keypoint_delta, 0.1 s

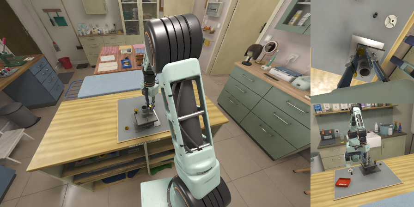R -35 531 525, -1 100 0, 77 1 -64, 29. Base. Camera 649, 0 69 72, 100 0 0

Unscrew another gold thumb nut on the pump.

R493500502504500498496500502 B500500500
